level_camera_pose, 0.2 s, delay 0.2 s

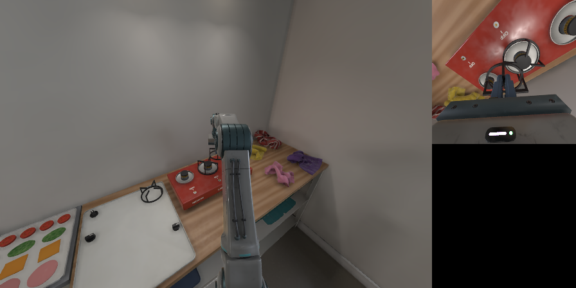R 11 499 745, 0 99 17, -100 0 1, 5. Base. Camera 710, 0 51 86, 100 0 0
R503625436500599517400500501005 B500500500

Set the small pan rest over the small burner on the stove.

R518634452503598517402500519000
